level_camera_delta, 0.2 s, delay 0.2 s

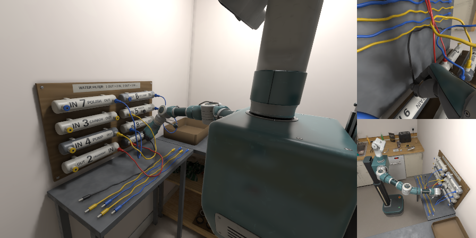R -177 413 978, -42 70 58, -38 44 -81, 0, tips 24 44 124, 17 53 126, 7 45 62, -10 43 56, -22 42 51. Base. Camera 505, 1 27 96, 100 -5 0

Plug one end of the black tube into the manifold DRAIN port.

R498493505501500503500t493500498i500496497m500499506r500498506l501499503 B501500502
